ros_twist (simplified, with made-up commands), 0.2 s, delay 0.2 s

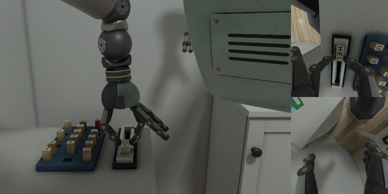R 412 -477 246, 0 0 -100, 0 100 0, 126, tips 0 -75 145, 23 74 147, 0 74 147, -23 74 147. L 376 -26 49, -9 -2 -100, 76 64 -9, 18, tips 0 19 145, 23 -99 132, 0 -17 148, -23 -103 129. Base. Camera -24 403 325, 59 -76 -27, -78 -62 1

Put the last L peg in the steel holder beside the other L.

right_twist: {linear: {x: 0.000, y: 0.000, z: 0.000}, angular: {x: 0.00, y: 0.00, z: 0.00}}
right_gripper: {position: 0.126}
right_thumb: {thumb_x: 0.000, thumb_y: 0.000, thumb_z: 0.000}
right_index: {index_x: 0.000, index_y: 0.000, index_z: 0.000}
right_middle: {middle_x: 0.000, middle_y: 0.000, middle_z: 0.000}
right_ring: {ring_x: 0.000, ring_y: 0.000, ring_z: 0.000}
left_twist: {linear: {x: 0.048, y: 0.003, z: 0.067}, angular: {x: 0.01, y: -0.03, z: 0.00}}
left_gripper: {position: 0.026}
left_thumb: {thumb_x: 0.000, thumb_y: -0.005, thumb_z: 0.000}
left_index: {index_x: 0.000, index_y: 0.000, index_z: 0.000}
left_middle: {middle_x: 0.000, middle_y: 0.000, middle_z: 0.000}
left_ring: {ring_x: 0.000, ring_y: 0.000, ring_z: 0.000}
cmd_vel: {linear: {x: 0.000, y: 0.000}, angular: {z: 0.00}}
